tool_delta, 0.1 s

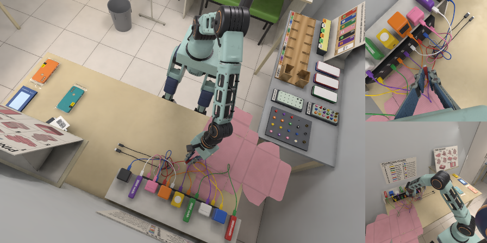R 128 953 199, -28 94 -20, -61 -1 79, 11. Base. Camera 1105, 9 92 38, 100 -10 0

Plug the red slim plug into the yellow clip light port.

R531471511513500466489 B500500500
